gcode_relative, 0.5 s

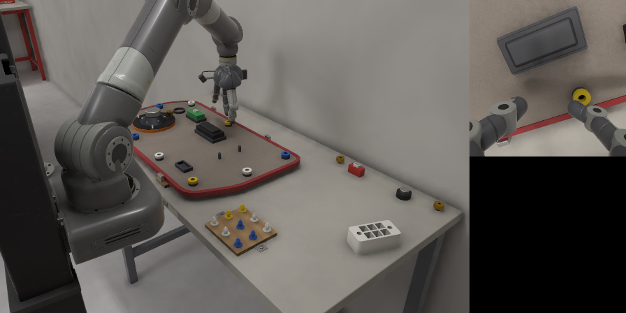R 590 401 959, -1 -2 -100, 29 96 -2, 49, tips 0 -37 176, 30 122 159, 0 35 178, -30 125 157. Base. Camera -54 -757 1516, 43 76 -48, 86 -51 -2

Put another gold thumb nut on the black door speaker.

G91 G1 X61.5 Y-100.6 Z-7.8 A0.8 B-1.6 C6.5 S49.4
